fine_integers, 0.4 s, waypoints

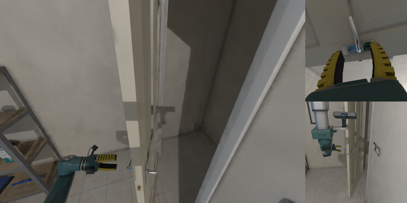R 128 481 1030, 98 -16 -14, 14 -3 99, 63. Base. Camera 225 89 1578, 25 86 -45, 96 -28 0
12751,48140,102991,13981,11774,10381,6260,0,0,0

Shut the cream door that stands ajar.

12787,48036,102950,13973,11780,10377,6199,-85,3729,-14
